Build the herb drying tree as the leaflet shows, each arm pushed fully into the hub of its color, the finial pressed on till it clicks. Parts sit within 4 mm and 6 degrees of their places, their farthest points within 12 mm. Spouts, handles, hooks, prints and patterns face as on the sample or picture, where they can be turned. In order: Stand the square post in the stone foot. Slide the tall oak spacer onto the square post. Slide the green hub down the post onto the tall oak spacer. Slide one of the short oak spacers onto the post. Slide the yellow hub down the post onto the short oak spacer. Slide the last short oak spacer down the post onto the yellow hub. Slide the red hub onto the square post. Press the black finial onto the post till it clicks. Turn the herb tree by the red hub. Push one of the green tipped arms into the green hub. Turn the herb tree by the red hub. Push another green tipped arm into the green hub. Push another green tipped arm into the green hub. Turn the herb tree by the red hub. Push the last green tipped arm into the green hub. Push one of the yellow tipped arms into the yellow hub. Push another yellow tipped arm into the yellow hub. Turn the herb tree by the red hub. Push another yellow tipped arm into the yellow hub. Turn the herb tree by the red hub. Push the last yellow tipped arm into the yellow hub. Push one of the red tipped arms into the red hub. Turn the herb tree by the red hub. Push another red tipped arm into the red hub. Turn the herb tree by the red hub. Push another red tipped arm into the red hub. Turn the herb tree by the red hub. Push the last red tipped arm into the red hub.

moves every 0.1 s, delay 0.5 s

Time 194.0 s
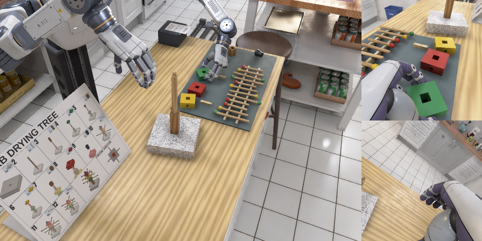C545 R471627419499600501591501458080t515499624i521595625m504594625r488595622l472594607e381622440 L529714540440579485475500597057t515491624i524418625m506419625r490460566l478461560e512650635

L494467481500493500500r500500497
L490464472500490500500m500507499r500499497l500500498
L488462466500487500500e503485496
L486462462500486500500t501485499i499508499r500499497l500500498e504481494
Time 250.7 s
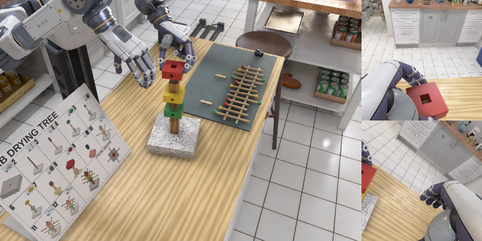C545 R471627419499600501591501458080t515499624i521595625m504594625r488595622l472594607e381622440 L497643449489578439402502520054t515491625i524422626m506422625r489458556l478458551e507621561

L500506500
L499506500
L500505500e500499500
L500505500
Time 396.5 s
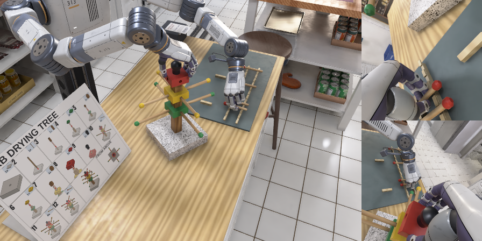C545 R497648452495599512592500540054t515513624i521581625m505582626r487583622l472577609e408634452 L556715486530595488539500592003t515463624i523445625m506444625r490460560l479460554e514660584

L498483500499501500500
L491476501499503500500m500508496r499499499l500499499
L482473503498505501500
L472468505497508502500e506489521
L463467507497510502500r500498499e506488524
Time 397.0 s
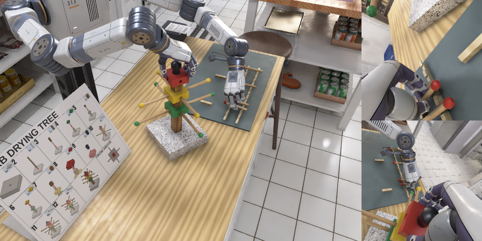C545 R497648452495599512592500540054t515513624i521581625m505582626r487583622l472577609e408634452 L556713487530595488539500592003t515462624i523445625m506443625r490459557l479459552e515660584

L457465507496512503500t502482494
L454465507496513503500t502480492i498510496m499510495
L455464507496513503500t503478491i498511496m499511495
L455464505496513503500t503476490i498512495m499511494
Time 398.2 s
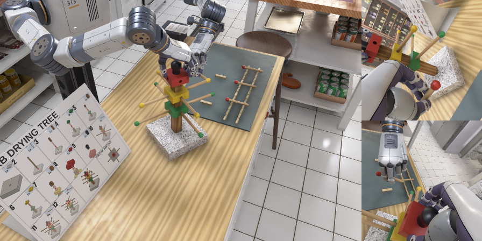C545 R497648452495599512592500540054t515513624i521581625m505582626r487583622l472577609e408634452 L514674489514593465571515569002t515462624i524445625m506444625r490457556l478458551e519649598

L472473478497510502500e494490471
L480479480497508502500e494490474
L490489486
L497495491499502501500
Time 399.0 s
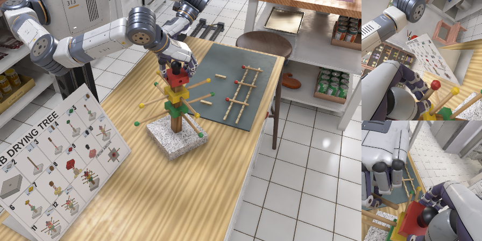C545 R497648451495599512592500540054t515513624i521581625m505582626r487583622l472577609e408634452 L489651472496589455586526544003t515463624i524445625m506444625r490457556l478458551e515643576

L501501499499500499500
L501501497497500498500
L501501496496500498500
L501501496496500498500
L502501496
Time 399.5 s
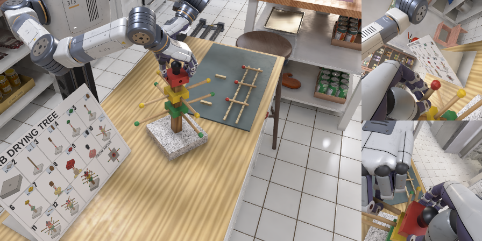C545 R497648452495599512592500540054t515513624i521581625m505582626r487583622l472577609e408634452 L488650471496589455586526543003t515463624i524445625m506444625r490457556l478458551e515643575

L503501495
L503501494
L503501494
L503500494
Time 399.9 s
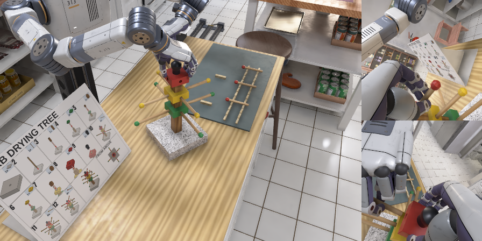C545 R497648452495599512592500540054t515513624i521581625m505582626r487583622l472577609e408634452 L489650470498587451587526542003t515463624i524445625m506444625r490457556l478458551e515644575

L503500495
L503500494
L503500494t502481493i498510496m499509496
L503500493t502479491i497511495m499510495
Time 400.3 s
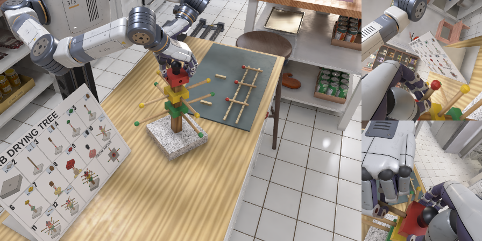C545 R497648452495599512592500540054t515513624i521581625m505582626r487583622l472577609e408634452 L490651468499587450587526542003t515463624i524445625m506444625r490457556l478458551e514644574

L503501493t502477490i497512495m499511494
L504501493
Rt504535492i500481497r501495499 L504501493m500511495
L504500493
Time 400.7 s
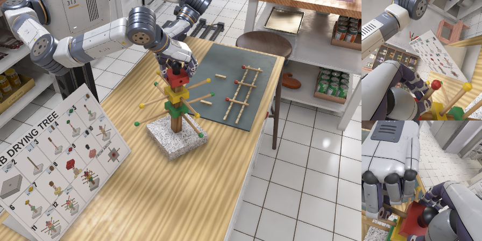C545 R498648451495599512592500539054t514513624i521581625m505582626r487584622l472577609e408634452 L490651466498587450587526542003t515462624i524445626m506444625r490457556l478458551e514644572

L504500493
Rt505535491m500488497 L505500493
L505501493
L505501493499499500500t499478491
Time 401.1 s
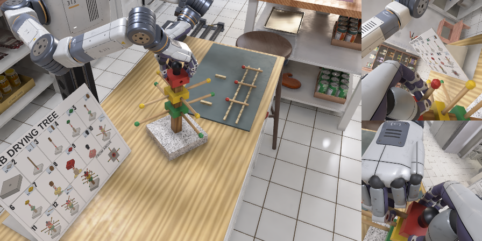C545 R498648451496599512592500539054t513513624i521581625m505582626r487584622l472577609e408634452 L491651464498587450587526542002t516462624i524445625m505444624r490457556l478458551e513643570

Rt508535492 L506501492
hold
R501501499500500500500 L501501500500500500500
Rt510535492
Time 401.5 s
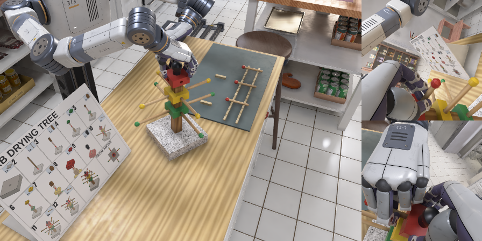C545 R498648451496599512592500539054t512513624i521581625m504583626r488585622l472577609e408634452 L492650462498587450587526542002t517462624i524444625m506444624r490457556l478458551e512643568

hold
hold
R500501500
Lt497478491
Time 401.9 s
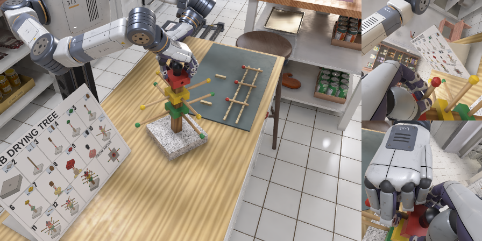C545 R498648450496599511592500539054t511513624i520581625m504583625r488585621l472577609e408634452 L492650461498587450587526541002t518461624i524444626m507444624r490457556l478458551e512643568

Rt508536491r499495500 L502502499500499500500t497483493i498510496m499508496
Lt499494498i499503499m500503499
Lt500501500i500499500m500499500
Lt500503500i500497500m500497500
Lt500505500i500495500m500495500
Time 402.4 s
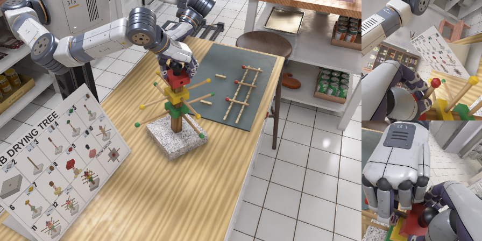C545 R498648450495599511592500539054t514513624i521581625m504583625r488585622l472577609e408634452 L492650462498587450587526541002t517462624i524444626m506444625r490457556l478458551e512643568

Lt499507500i500492500m500493500r500502504l500501504
Lt498506500i499494500m500495500l500501503
Lt498503500r500502507l501502506
Lr500500504l500501503
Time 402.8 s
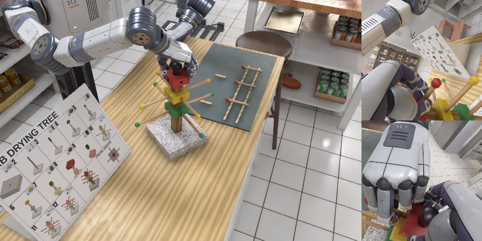C545 R498648451495599511592500540054t515513624i521581625m505582625r487584622l472577609e408634452 L492650462498586450587526542005t518463624i524443626m506442625r490457556l478458551e512643568

Lm500500501r500500502l500500503
Li500501500r500500502l500500502
Lr500500502
L501499500
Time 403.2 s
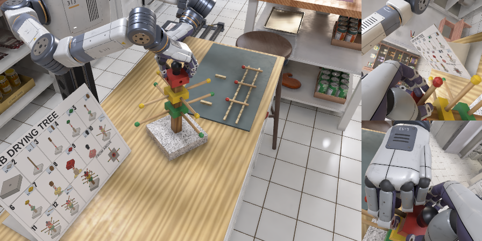C545 R498648451495599511592500540054t517513624i521581625m505582625r487584622l472577609e408634452 L492651462499586450587526542019t516470624i524436626m506436625r490459560l478460555e512643568

L500495503r500500502l501500501
L500491506
L501487510
L503487513500499500500i500501499m500501499r500501501
R500501500500502500500t504536491m499488498r500495499 L509493516501497499500t500496499i500503499m500503499r500501500
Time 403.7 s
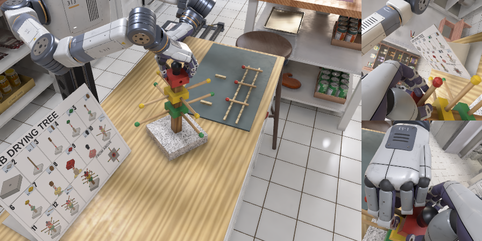C545 R498648451495599511592500540054t517513624i522581625m505582625r487584622l472577609e408634452 L492651462499586450587526542019t515470624i523436626m506436626r490459564l478461558e512643568

R500501502500503500500 L517503516503494499500t500498500i500502500m500503500r500501500
R500500503500508500500 L527517516504492499500t500494499i500502500m500503499r500500499
R500500502500513500500 L534529515505490499500t501488497i499506499m500506498r500500497l500500498e506508524
R500500501500519500500 L538536515505488499500t500499500i500501500m500501500r500500501l500501500e506510525
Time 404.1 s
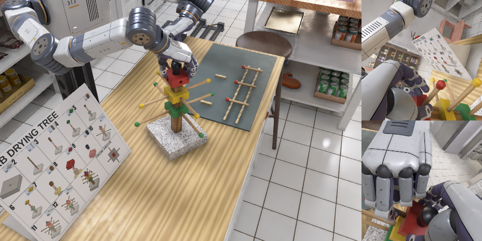C545 R498648451495599511592500540054t517513624i522581625m505582625r487584622l472577609e408634452 L493646465499586450587526542019t515470624i523437625m506436625r490459566l479460559e513642571

R501500501500525500500 L540538515505487499500t500496499i500503499m500503499r500500499l500500499e505510523
R501500501500529499500t511536491r500494500 L541540515505487498500t499507502i501496501m500497501r500500502l500500502e504510521
R501500500500531499500 L541538515505488498500m500497501
R501501500500531499500t515536491i498482497 L541539515505487498500
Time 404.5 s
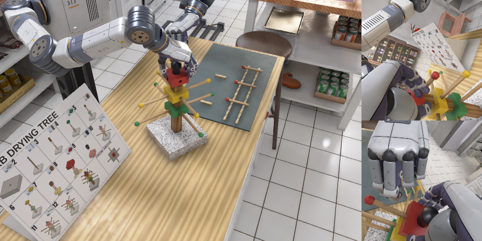C545 R497648452496599512595500532054t514513624i522580625m504583626r488585621l472577609e406635450 L502651472505589454582522552008t516464623i523440625m506440624r490460565l479460559e516643579

R501501500501531500500 L541539516505487498500
R502500501501531500500t516536491 L541538515505487498500
R502500500500532500500 L542539515505487498500
R503500499500532500500t516537491 L541539515505487498500
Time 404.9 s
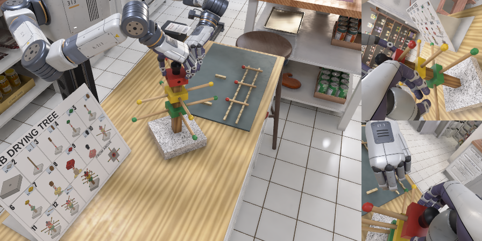C545 R498648452501599512600500499054t509513624i522580626m505583626r488587621l472577609e400637447 L519666478514591462572517567010t515465624i524440625m506440625r490460566l478461559e518647587

R502500500500531500500 L540538515505488498500e500506504
R502500500500531500500e509490506 L540539515505488498500e500505501
R501500500500531500500 L539538514505488498500
R501500499500532500500t507536491r500495500 L532535511504490499500
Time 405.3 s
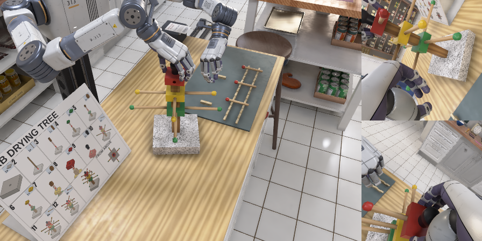C545 R498648452505599511592500460054t514512624i521580626m504583626r488585622l472577609e399636446 L535682485522593471559510580014t515467624i524439625m506438625r490460566l478461560e518651592

R501500499500531500500 L525529508503492499500
R501500499500529500500 L515521505502495499500
R501500499500526500500 L507513502
R501500500500520500500 L502506500
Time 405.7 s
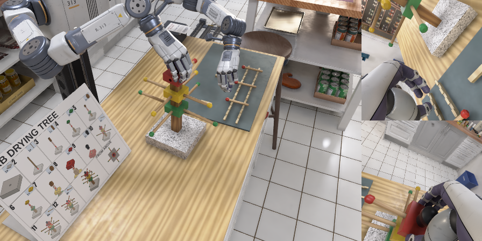C545 R499648452509599508569499428054t518512624i521581626m504582626r488583622l472577609e402632448 L551697491528594482546503589014t515467624i524439625m506438625r490460566l478461560e517654593

R501500500500512500500
R500500500500503500500t506536491i499480496
R499500500500497500500t504528495i499485498m500491498r500496500
R499500500500494500500t502510499i500495499m500497499r500499500
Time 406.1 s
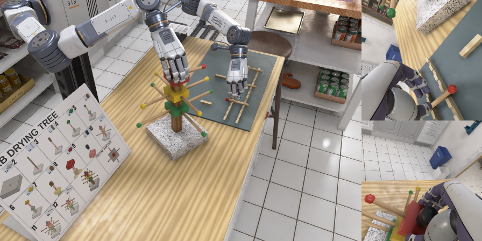C545 R500648451512599504538499407054t518512624i521580626m504582626r488583622l472577609e409630453 L559706493530594487538500592014t515467624i524439625m506438625r490460566l478461560e516657591

R500500500500494501500t500499500i500501500m500501500r500502500l500501500
Rt499497500i500503500m500504500r500504500l500504500
R500500500500499500500t499495499i500505500m500505500r500506500l500505500
Rt498488500i500512500m500512500r500510500l500514499
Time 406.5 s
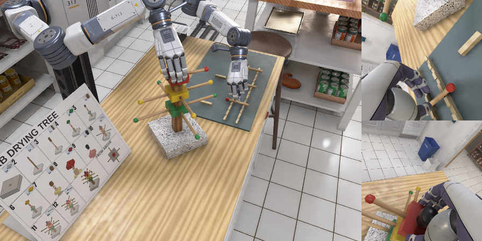C545 R500648451512599503532499405054t518512624i520581626m504582626r488583622l472577609e410630454 L559707493530594487539500592014t515467624i524439625m506438625r490460566l478461560e516657591

R500501500t497491500i500509500m500507500r500505500
Rt497495500i500504500m500503500
Rt498501500i500499500l501502499
L500501500
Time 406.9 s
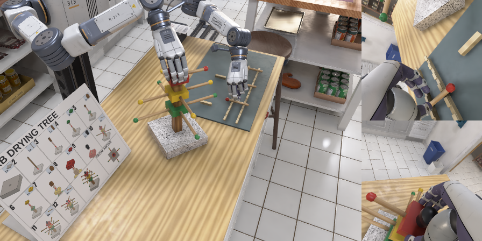C545 R500647451512599504537499407061t518509624i521584626m504585626r487586622l472580610e409630453 L559707493530594487539500592014t515467624i524439625m506438625r490460566l478461560e516657591

R500498500500500502500 L500503500
R500495500499499503500t500501500e503491503 L500505500
R501492500498498505500e506487506 L500509500
R501490501497495507500 L500512500
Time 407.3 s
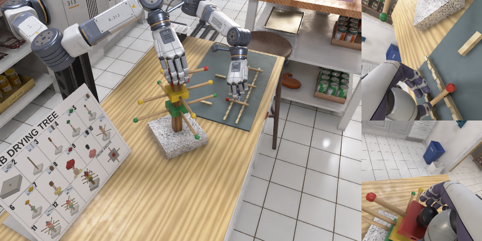C545 R500648451512599504537499407076t515501624i521592626m504592626r487591622l472591609e409630453 L559707493530594487539500592014t515467624i524439625m506438625r490460566l478461560e516657591

R501491501497490507500 L500514500
R502493501498485505500 L501513500500501500500
R501496499499482503500 L500510500
R500498499499481501500 L500507499t500495500i500505500m500505500
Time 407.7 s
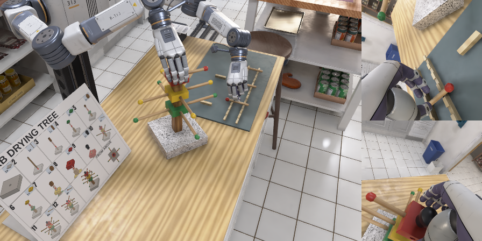C545 R500646451508600503538500407074t515502624i521592626m504591626r487591622l473590609e410628454 L559709493530594487539500592014t515467624i524439625m506438625r490460566l478461560e516658591

R499500500500485500500
R499500500500490500500 L500501500i500505500m500505500
R500500500500495500500 Lt500500501i500506500
Lt500496499i499503499m500502499
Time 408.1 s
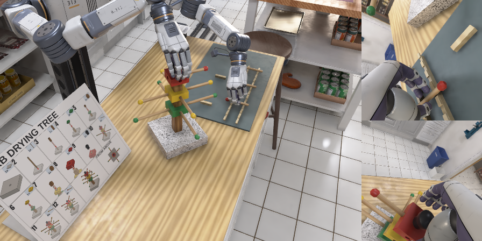C545 R500643451500600500554500416074t515503624i521592626m504591626r487591622l473590609e410625455 L559714493530594487539500592014t515467624i524439625m506438625r490460566l478461560e515661590

Lt502486495i498506497m499506497r500499498l501500498
Lt503476490i498509496m499510495r500500497
Lt503478491i498509496l501500497
R500500500500498500500 L500499500t502484494i498508497m500508496r500500497
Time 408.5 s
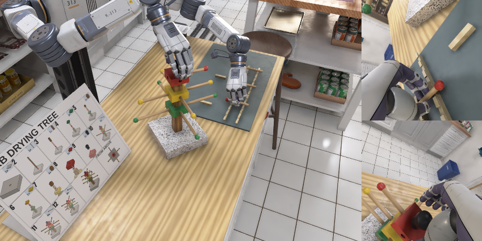C545 R500643451500600500566500425074t515503624i521592626m504591626r487591622l473590609e408626453 L559714493530594487539500592007t515465625i524443626m506443626r490460566l478461560e515661590

R500500500500494500500 L500497500r500500497l501500497
R500500500500488500500 L499491500r500500497
R499500500500481500500 L499485499r500500497l500500498
R499500500500474500500e488505491 L494479498500501501500t501485494r500500497l500500498
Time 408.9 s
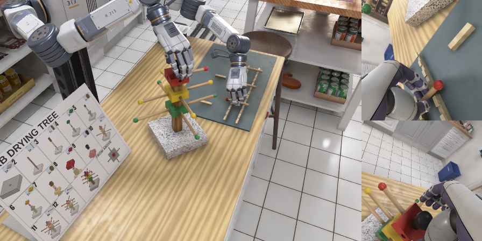C545 R500643451500600500567500425074t515503624i521592626m504591626r487591622l473590609e408627453 L559714493530594487539500592003t515462624i524443625m506443625r490460564l479461558e515661590

R499500501500468500500 L487475497499504501500
R499499500500465500500 L477470495498507502500r500499498l500499498
R499500501501464499500 L469467492496510502500e503490508
R499501500501466499500 L462466490496512502500e503489506
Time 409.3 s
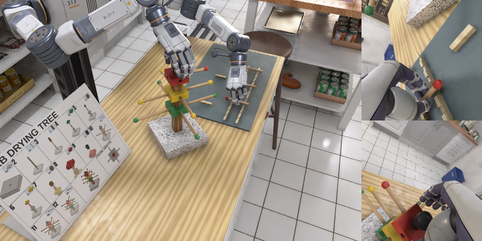C545 R500643451500600500577500436074t515503624i521592626m504591626r487591622l473590609e406628451 L559711493530594487539500592004t515462624i523443625m507443625r490460560l479461555e516660590

R499502500501472500500 L458465489496513502500i499508497m499507497r499499499l500499499e502490505
R499502500502477500500 L456464489496514503500t501482493i499509496m499508496e502491500
R499504501504479500500 L456464489495514503500t501484494i499508497m499507497r499499499l500499499
R498507500505481501500t500505500i500496500m500495500r500496500l499496500 L456464489495515503500t502482493i498509497m500508496r500499499
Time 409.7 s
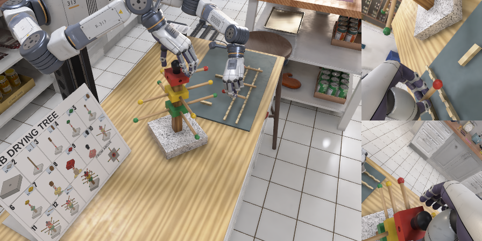C545 R499643452500600500597500477074t515503624i521592626m504591626r487591622l473590609e402631448 L551700491527595482547503588004t515462624i523444625m507444625r491459558l479460553e517656593

R498508500507484502500l499496500 L455465488495515503500t502483493i498508497
R498508500507488502500t500505500r500496500l499497500 L456465488496514503500t501483494r500499499
R499507501506493501500t500505500i500496500m500495500r500496500l499501499 L456464488496514503500t501485494i499508497r500499499
R499505500504497501500t500505500m500495500r500496500l499503498 L456464488495514502500
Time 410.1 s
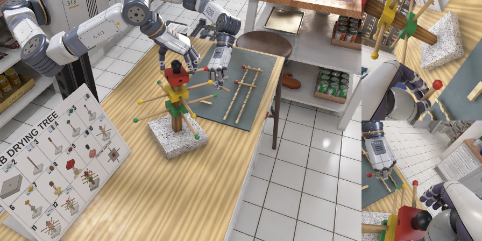C545 R499644452500600503599500512074t515503624i521592626m504591626r487591622l473590609e403633449 L533686487520594472562510578003t515462624i524444625m506443625r490459557l478459552e518653594

Rt500505500i500496500m500495500r500496500l499507498 L456465488495514502500e498491484
Rt500499500i500496500m500494500r500501500l499508498 L457465488495514503500e498488482
Ri500496500m500499500r500501500 L459466488496513503500e497488480
R500501500i500496500 L464471487497512502500
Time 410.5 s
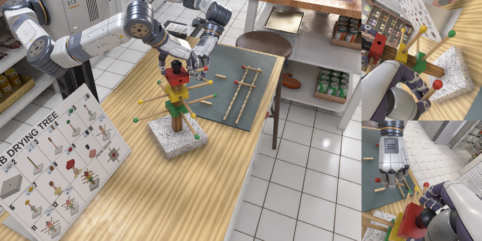C545 R498647452496599511596500529064t515508624i521587626m504586626r488587622l473582611e406635451 L515672482511592463576517563004t515462624i523444625m507443625r490458556l478458551e518650590

Rt500501500i500496500 L473476487497509502500
Ri500495500 L484485488498506502500
Ri500499499 L493492492499504501500
Rt500514499i500495499m500496499r500499500 L498496495
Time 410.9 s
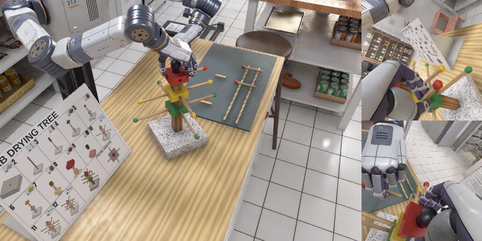C545 R498647453496599513595500530060t515508624i521583626m504582626r488586622l472589609e406635451 L498658477500590456585523547004t515463624i524444625m507444625r490457556l478458551e517646582

Rt501527496i500488498m501492498r500497500l501499500
Rt502537493i500482498m501489498r500496499 L500500499
Rt502534493i499482497m501489498r500496499l500499500
Rt502535492i499479496m500486497r500495499l500498501
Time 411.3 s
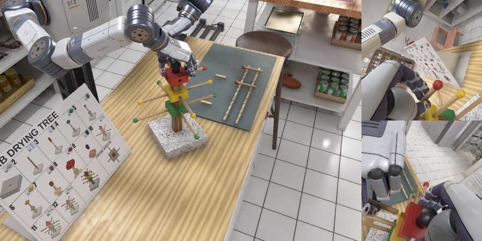C545 R498647452496599513595500530059t515507624i521580626m504583626r488586622l472590609e406635451 L490651472494589454589525537004t515463624i524444625m507444625r490457556l478458551e515644575

Rr500495500
L501500498500498500500
Rl500501500 L501501496500496501500
L501500494
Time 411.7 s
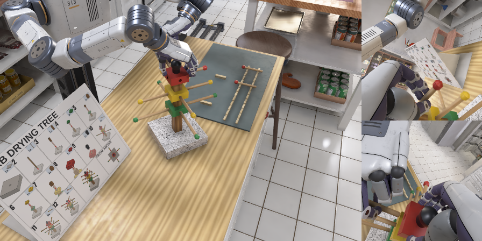C545 R498648453496599513595500530055t515512624i521580625m504582625r488585621l473589609e406635451 L490650472494589454589525537004t515463624i524444625m507444625r490457556l478458551e514644574

L502500494
L502500494
L503500495
L502500495
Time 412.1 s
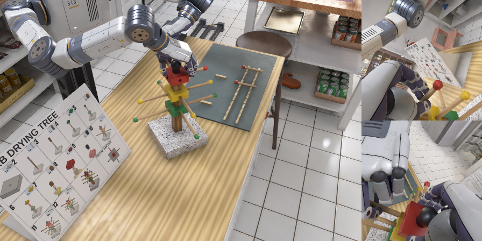C545 R498648452496599513595500530054t516511624i521579625m503582625r487584622l473587610e406635451 L490651471495589454588526539004t515463624i524444625m507444625r490457556l478458551e514644574

L502499495500499500500
L502500494t502482493m499509496
L503500493t502480492i498509496m498510495
L503500493t502477491i498511496m498511495
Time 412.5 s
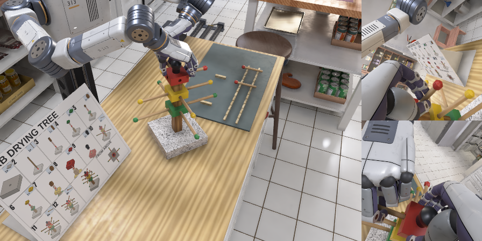C545 R498648452496599513595500530054t516511624i521580625m503582625r487584622l473588610e406635451 L491651469495589454588526540004t515463624i524444625m507444625r490457556l478458551e514644572

L504500493t501478491
L504500493i497511496
L504501492
L504501492
